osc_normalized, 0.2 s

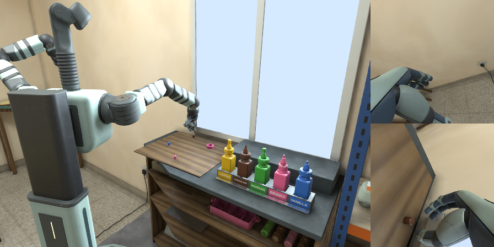R 683 -325 61, 31 -28 -91, 67 74 -1, 27, tips 13 19 104, 20 59 105, 6 60 105, -8 33 56. L 441 331 394, 0 0 -100, -99 -17 0, 81, tips 13 10 103, 18 -89 104, 3 -89 105, -11 -90 102. Base. Camera -721 -682 593, 91 26 -32, 27 -96 -2

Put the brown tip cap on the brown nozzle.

[0.003, -0.009, 0.000, 0.000, 0.000, 0.000, 0.32, 0.000, 0.000, 0.000, 0.000, 0.000, 0.000, 0.000, 0.000, 0.000, 0.000, 0.000, 0.000, 0.000, 0.000, 0.000, 0.000, 0.000, 0.000, -1.00, 0.000, 0.000, 0.000, 0.000, 0.000, 0.000, 0.000, 0.000, 0.000, 0.000, 0.000, 0.000, 0.000, 0.000, 0.000]
